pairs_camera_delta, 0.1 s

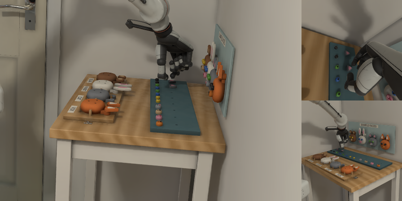R 69 -74 1820, 1 98 20, 55 -17 82, 14, tips 24 41 154, 24 92 156, 9 61 106, -14 57 93, -30 56 84. Base. Camera 460, 8 -96 -28

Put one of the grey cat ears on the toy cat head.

position x=+3 y=+8 z=+9 rotation rx=-0.3 ry=+3.3 rz=-0.6 grip=-1 thumb thumb_x=+0 thumb_y=+0 thumb_z=+0 index index_x=+0 index_y=+0 index_z=+0 middle middle_x=+0 middle_y=+0 middle_z=+0 ring ring_x=+0 ring_y=+0 ring_z=-1 little little_x=+0 little_y=+0 little_z=-1 | base forward=+0 left=+0 turn_left=+0.0
